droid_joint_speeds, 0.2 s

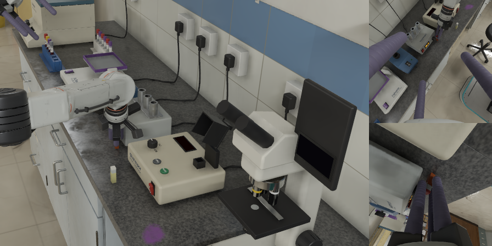R joints 98 30 70 73 99 66 34, 752 -75 892, 13 41 -91, -28 -86 -43, 16. L joints 144 68 58 122 98 53 -8, 589 162 1189, 54 -57 -62, -72 -70 1, 116. Torso joints 700. Camera 346 -1282 1644, 41 78 -48, 90 -44 5

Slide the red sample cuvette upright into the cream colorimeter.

[0.15, 0.07, 0.01, 0.10, 0.00, 0.12, 0.01, 1.00, 0.00, 0.00, 0.00, 0.00, 0.00, 0.00, 0.00, 0.00, 0.000]
